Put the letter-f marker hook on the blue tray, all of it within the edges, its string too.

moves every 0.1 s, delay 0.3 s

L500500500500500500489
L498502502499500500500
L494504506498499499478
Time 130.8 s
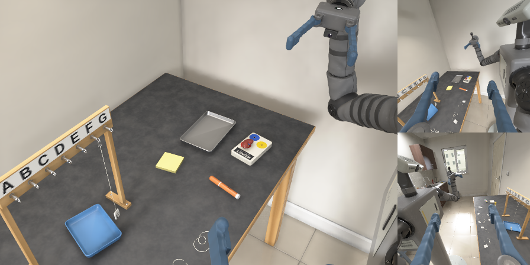C541 R566596431454518413411495546124e613666477 L521595309517515597591536478124e509668250

L487510514496498498500
L479516523493497496489
L470522533490496495500
L463527541487496494489
L459531546485495493500e499489490
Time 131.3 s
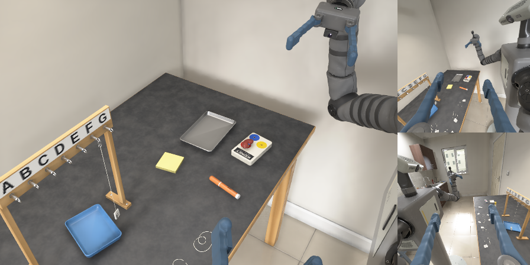C541 R566596431454518413411495546124e613666477 L518597312516518597592534478091e510669249

L456533549485494493489
L455534549484493493500
L454535550484493493489
L454535549484493493500e483473499
L454535549484493492489e478473507
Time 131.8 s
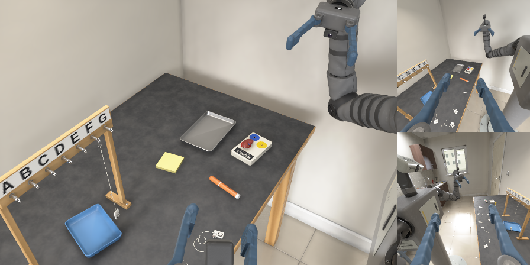C541 R566596431454518413411495546124e613666477 L503608329514535593595521478069e510664245

L454534549485493493500e474474515
L455534550485493493489e472477523
L454533550489494494500
L454533550494495494490
L454532551501496495500
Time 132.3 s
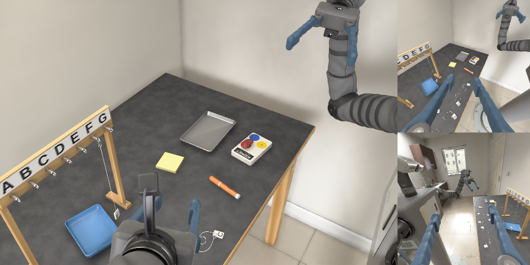C541 R566596431454518413411495546124e613666477 L486621348512552585598507482035e501654248

L455531552509496496489
L455530553516497496500e502542543
L455530553520498497500e508550546
L454530553523498497500
L455530553524498497500
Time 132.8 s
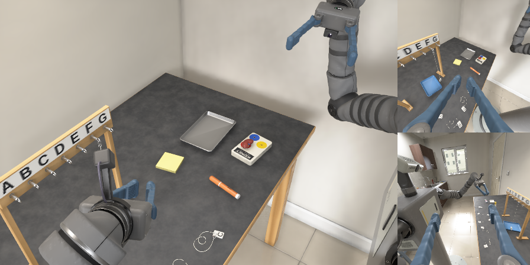C541 R566596431454518413411495546124e613666477 L469633367512550586599500486014e496658262

L455530552524498497500
L455529552524498497500
L456528550523497498500
L460526546522497498500e510521557
L467521538518498498500e508514550
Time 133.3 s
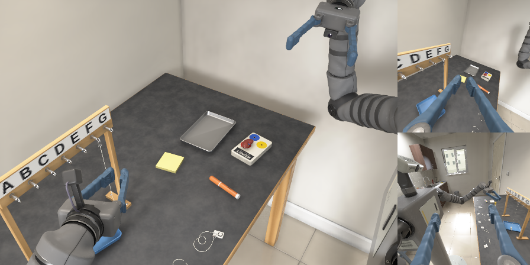C541 R566596431454518413411495546124e613666477 L452644387513522597599500487014e499674281

L475516528513498499500
L484509518509498499500
L491505510
hold
hold
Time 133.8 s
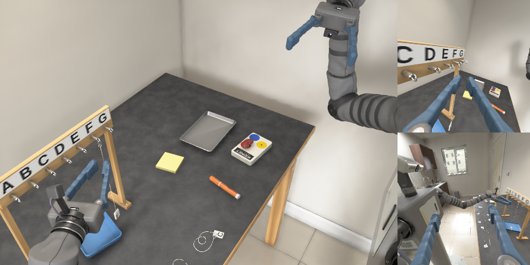C541 R566596431454518413411495546124e613666477 L440652400512500599599500488014e502679298

hold
hold
L500500501
L499499504
L498497509500499500500
L498495516
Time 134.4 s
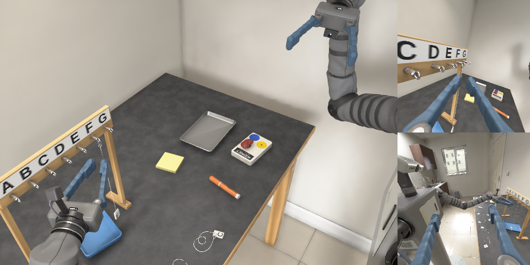C541 R566596431454518413411495546124e613666477 L439652401511498599599500489014e502679300

L498494521
L499495524
L500497524
L500498520
L501499516
